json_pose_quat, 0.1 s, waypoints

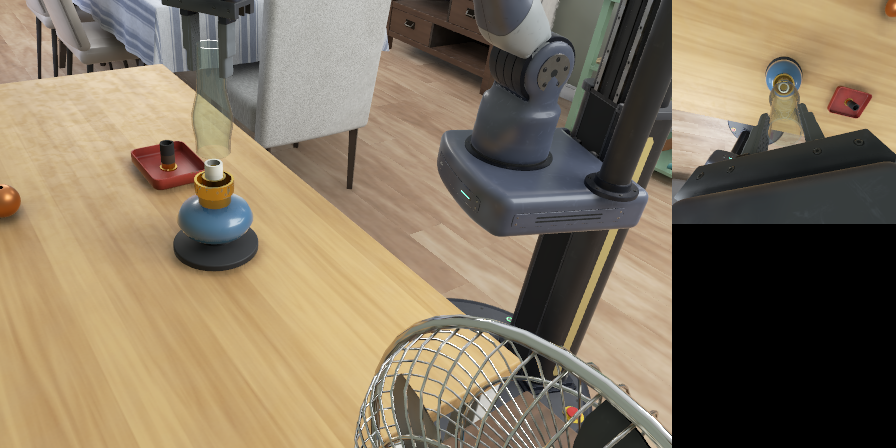R 613 106 1065, 0 0 -100, 80 -60 0, 40. Base. Camera 647 926 1346, -23 -81 -55, -97 22 8
{"arm": {"position": [0.613, 0.106, 1.065], "rotation": [0.002, -0.894, -0.447, 0.001], "gripper": 0.040}, "base": [0.000, 0.000, 0.000]}

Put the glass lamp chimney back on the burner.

{"arm": {"position": [0.614, 0.107, 1.059], "rotation": [0.001, -0.894, -0.447, 0.003], "gripper": 0.035}, "base": [0.001, 0.000, 0.000]}
